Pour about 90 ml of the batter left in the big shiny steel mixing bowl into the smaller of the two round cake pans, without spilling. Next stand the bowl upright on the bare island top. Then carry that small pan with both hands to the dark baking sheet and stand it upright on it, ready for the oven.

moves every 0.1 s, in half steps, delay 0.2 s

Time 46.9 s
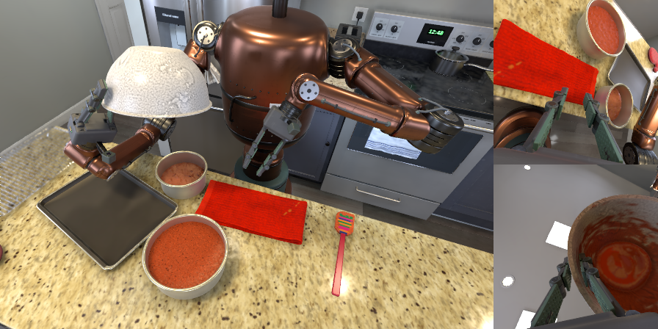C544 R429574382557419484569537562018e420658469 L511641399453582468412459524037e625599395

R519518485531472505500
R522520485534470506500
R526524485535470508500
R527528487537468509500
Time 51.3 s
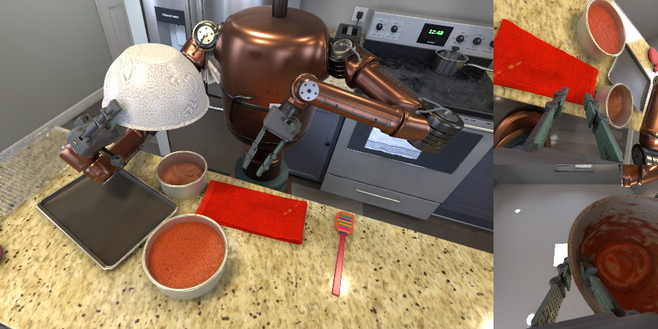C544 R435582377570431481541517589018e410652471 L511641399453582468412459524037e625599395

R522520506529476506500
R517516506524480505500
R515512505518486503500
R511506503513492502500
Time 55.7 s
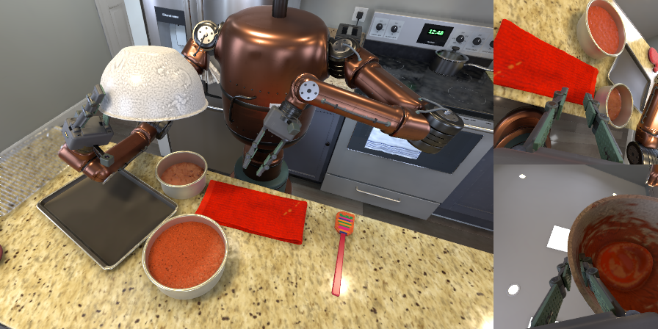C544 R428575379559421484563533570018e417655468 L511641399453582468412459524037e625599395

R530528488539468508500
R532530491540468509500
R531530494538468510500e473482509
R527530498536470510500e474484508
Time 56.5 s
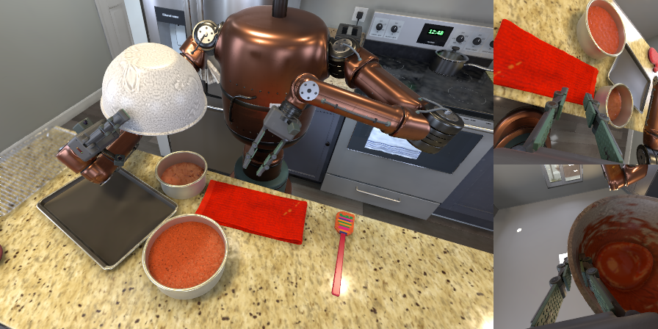C544 R437585375575437480530505595018e407650472 L511641399453582468412459524037e625599395

R508506502514490504500
R504500500507496500500
R500496500501502497500
R495488499495508496500
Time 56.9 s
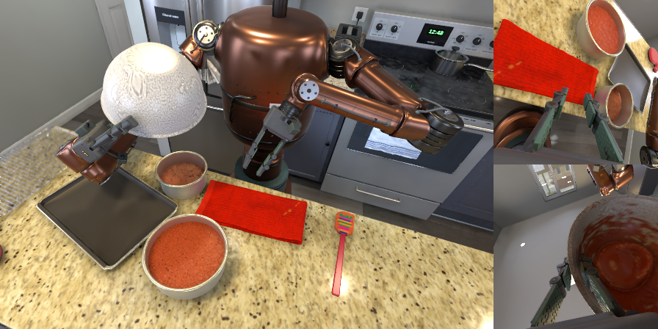C544 R439588376578441481522498598018e405648472 L511641399453582468412459524037e625599395

R490482499490512494500
R483476498484518493500
R479474496479522491500
R476470498475526489500
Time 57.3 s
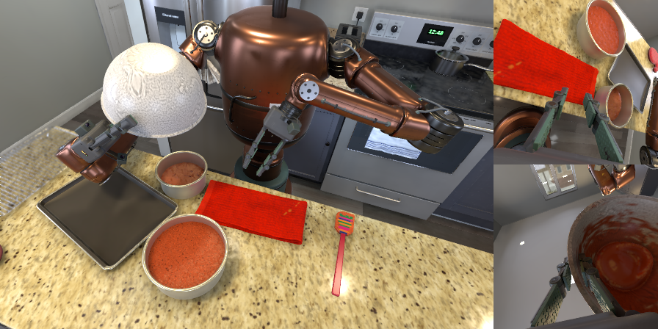C544 R438586376577439481526502596018e406649472 L511641399453582468412459524037e625599395

R472466500472528488500
R471464503470530485500
R469462506469532486500
R468464509469532486500
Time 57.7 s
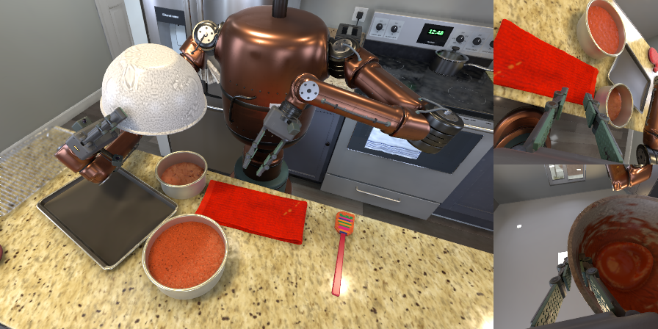C544 R434582376571432480540516590018e410651470 L511641399453582468412459524037e625599395

R468466512469532486500
R471468514471530486500
R474472515474528487500
R478476515480522489500
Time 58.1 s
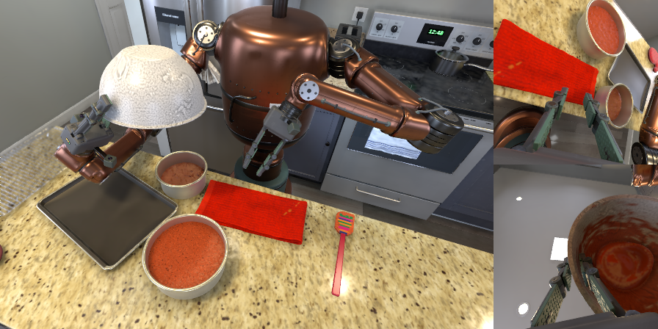C544 R429577377563424483557530576018e415654467 L511641399453582468412459524037e625599395

R482480513482518489500
R487484510488514491500
R492488507493510492500
hold
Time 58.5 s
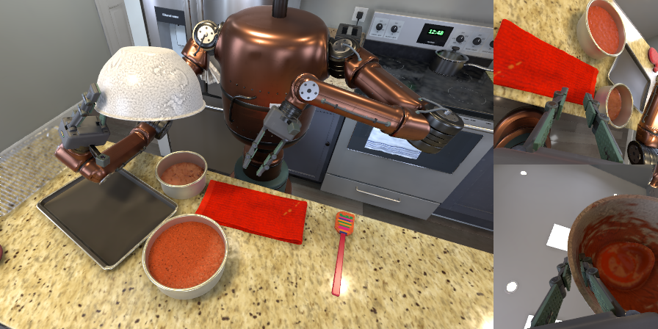C544 R425573379557419486568537563018e418655466 L511641399453582468412459524037e625599395

hold
R499496503501500497500
hold
R500496500502500496500
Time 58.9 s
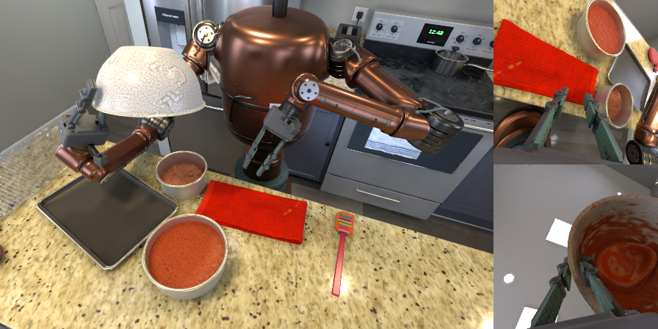C544 R424572380556418487571538560018e419656466 L511641399453582468412459524037e625599395

hold
hold
hold
hold
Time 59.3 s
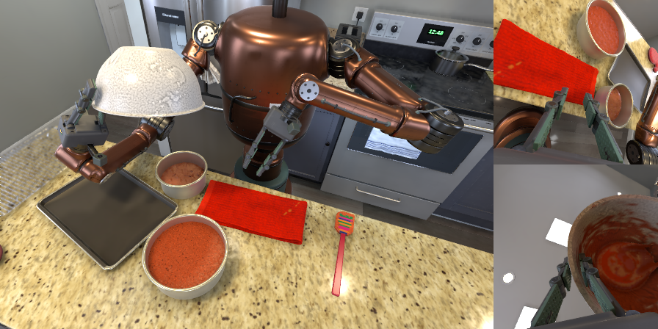C544 R424572380555418487571538560018e419656466 L511641399453582468412459524037e625599395

hold
hold
hold
hold
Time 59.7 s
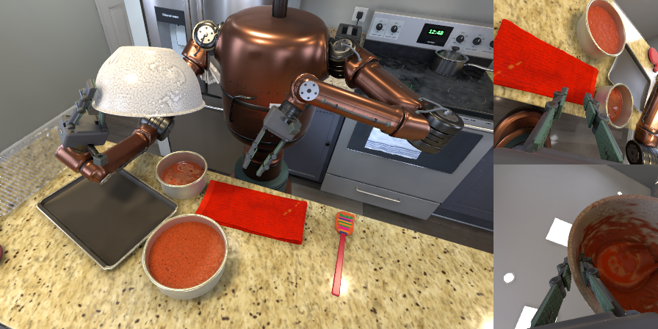C544 R424572380555418487571538560018e419656466 L511641399453582468412459524037e625599395

hold
hold
hold
hold
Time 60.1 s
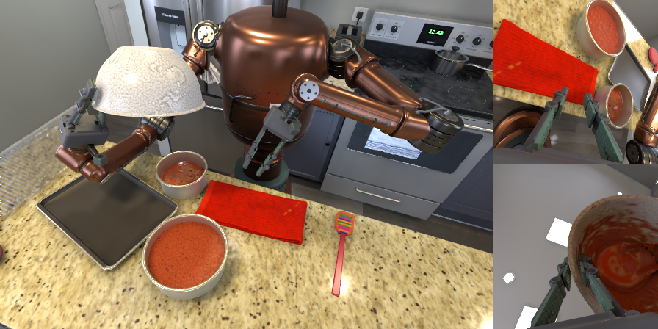C544 R424572380555418487571538560018e419656466 L511641399453582468412459524037e625599395

hold
hold
hold
hold
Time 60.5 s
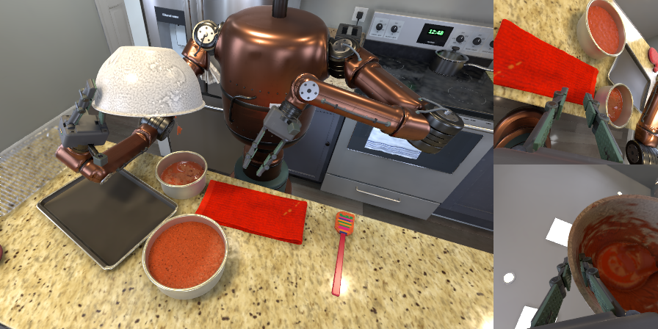C544 R424572380555418487571538560018e419656466 L511641399453582468412459524037e625599395

hold
hold
hold
hold
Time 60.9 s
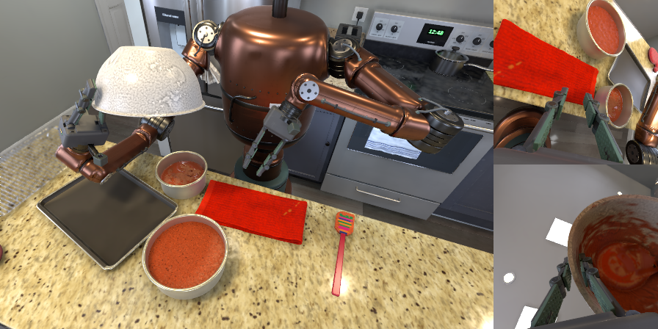C544 R424572380555418487571538560018e419656466 L511641399453582468412459524037e625599395

hold
hold
hold
hold
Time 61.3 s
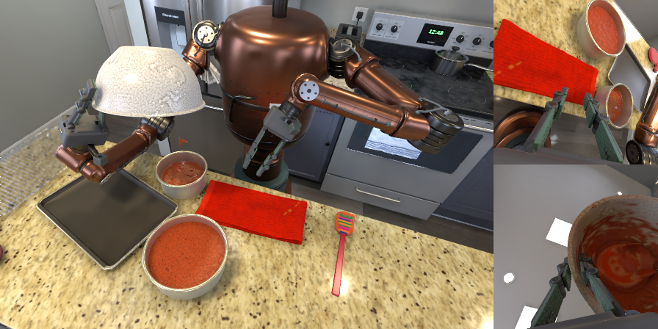C544 R424572380555418487571538560018e419656466 L511641399453582468412459524037e625599395

hold
hold
hold
hold
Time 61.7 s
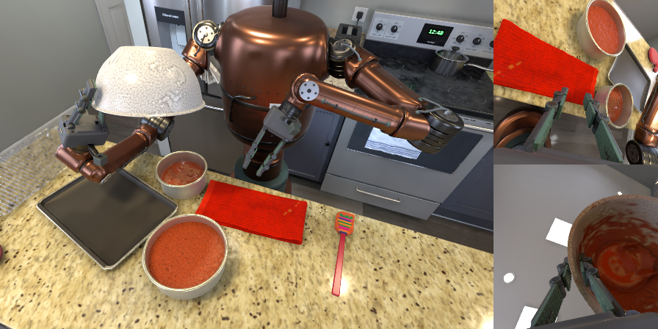C544 R424572380555418487571538560018e419656466 L511641399453582468412459524037e625599395

hold
hold
hold
hold
